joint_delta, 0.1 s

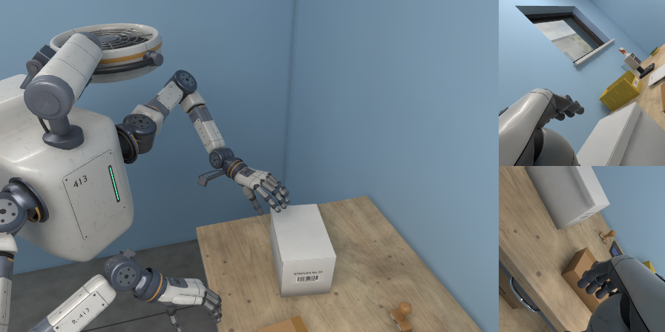R joints 43 45 -65 132 32 -68 17, 380 -37 139, 27 -8 -96, 54 84 8, 58, tips 15 10 125, 21 84 125, 4 84 125, -12 84 122, -28 86 109. L joints 66 109 -111 127 -96 -31 158, 380 316 196, 69 -10 -72, -67 30 -68, 96, tips 15 12 123, 22 -98 126, 4 -104 126, -13 -107 122, -28 -104 102. Torso joints 715. Camera 733 -409 891, -41 72 -56, 87 50 0

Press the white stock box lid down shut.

R500500500500499500500500t500500500m500500500r500500500l500500500 L501513516510498515510500t500500500i499493498m500498500r500500500l500500500
